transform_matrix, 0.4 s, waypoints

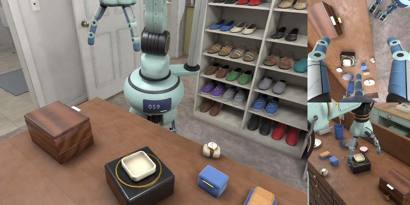R 386 -152 1237, 0 0 -100, 0 100 0, 142, tips 0 -82 147, 71 41 147, -71 41 147. Camera 1023 -135 1401, -86 10 -51, 12 99 0
matrix: -1.000 0.000 0.001 0.386 0.000 1.000 0.000 -0.152 -0.001 0.000 -1.000 1.237; gripper: 0.142; thumb: 0.000 -0.082 0.147; index: 0.071 0.041 0.147; middle: -0.071 0.041 0.147

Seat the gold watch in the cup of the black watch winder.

matrix: -0.980 0.198 0.000 0.415 0.198 0.980 -0.001 -0.107 0.000 -0.001 -1.000 1.224; gripper: 0.136; thumb: 0.000 -0.076 0.147; index: 0.066 0.038 0.146; middle: -0.066 0.038 0.146
